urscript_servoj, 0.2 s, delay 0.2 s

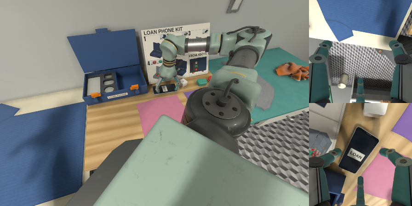R joints 89 97 -101 116 -124 94 36, 296 -525 47, 1 -1 -100, -71 71 -1, 103, tips 0 -60 147, 51 30 147, -51 30 146. L joints 126 47 -110 77 -114 128 -108, 519 365 323, 0 0 -100, 0 -100 0, 142, tips 0 82 147, 71 -41 147, -71 -41 147. Torso joints 380. Base. Head -56 52. Camera 66 -63 547, 34 -51 -79, -83 -56 0
servoj([1.5526, 1.6999, -1.7607, 2.0225, -2.1649, 1.6388, 0.6277]) # right
rq_move(70) # right
set_thumb([0.000, -0.060, 0.147]) # right
set_index([0.051, 0.030, 0.147]) # right
set_middle([-0.051, 0.030, 0.146]) # right
servoj([2.1956, 0.8279, -1.9240, 1.3473, -1.9885, 2.2253, -1.8785]) # left
rq_move(0) # left
set_thumb([0.000, 0.082, 0.147]) # left
set_index([0.071, -0.041, 0.147]) # left
set_middle([-0.071, -0.041, 0.147]) # left
set_torso([0.380])
set_base([0.000, 0.000, 0.0000])
set_head([-0.9762, 0.9129])

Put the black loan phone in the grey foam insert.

servoj([1.5038, 1.6679, -1.8293, 1.9944, -2.1504, 1.4969, 0.7000]) # right
rq_move(69) # right
set_index([0.052, 0.030, 0.146]) # right
set_middle([-0.052, 0.030, 0.146]) # right
set_base([0.000, 0.000, 0.0002])
set_head([-0.9749, 0.9129])
